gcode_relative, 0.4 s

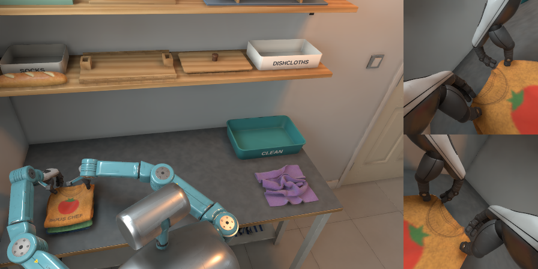R 712 78 877, 2 3 -100, 99 -16 1, 25, tips 15 27 124, 21 66 125, 4 67 125. L 758 194 877, -2 -7 -100, -73 68 -3, 24, tips 15 -27 125, 21 -66 125, 4 -67 125. Base. Camera -271 249 1950, 59 -49 -64, -59 -81 7

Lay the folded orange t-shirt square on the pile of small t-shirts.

T1 G91 G1 X9.7 Y-4.0 Z-0.9 A-0.3 B-1.8 C0.0 S25.0
T2 G91 G1 X10.0 Y-4.0 Z-0.8 A-1.1 B-0.7 C1.8 S23.9
